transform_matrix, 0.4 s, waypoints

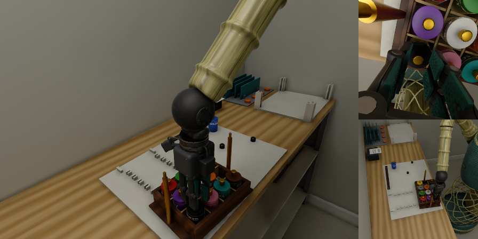R 486 221 984, 1 1 -100, 4 -100 -1, 28. Base. Camera 187 482 1390, 71 -54 -44, -63 -78 -6
matrix: 0.999 0.037 0.007 0.486 0.036 -0.999 0.007 0.221 0.008 -0.006 -1.000 0.984; gripper: 0.028
base: 0.000 0.000 0.000

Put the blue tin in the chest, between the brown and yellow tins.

matrix: 0.999 0.036 0.001 0.521 0.036 -0.999 0.007 0.177 0.001 -0.007 -1.000 1.042; gripper: 0.044
